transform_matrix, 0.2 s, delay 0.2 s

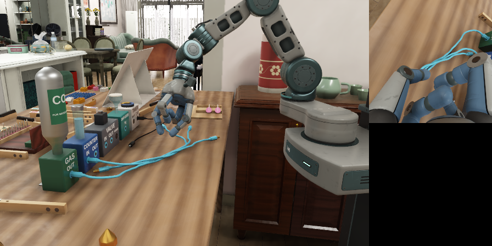R 527 -88 78, 31 47 -83, 82 -57 -1, 19, tips 0 -14 158, 21 0 125, 0 24 158, 23 0 99. Base. Camera 616 820 380, -14 -95 -29, -99 15 0
matrix: 0.478 0.824 0.306 0.527 0.679 -0.567 0.466 -0.088 0.557 -0.015 -0.830 0.078; gripper: 0.019; thumb: 0.000 -0.014 0.158; index: 0.021 0.000 0.125; middle: 0.000 0.024 0.158; ring: 0.023 0.000 0.099
base: 0.000 0.000 0.000

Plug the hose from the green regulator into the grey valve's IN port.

matrix: 0.243 0.961 0.136 0.504 0.801 -0.277 0.530 -0.106 0.547 -0.020 -0.837 0.075; thumb: 0.000 -0.014 0.157; middle: 0.000 0.024 0.157; ring: 0.024 0.000 0.098
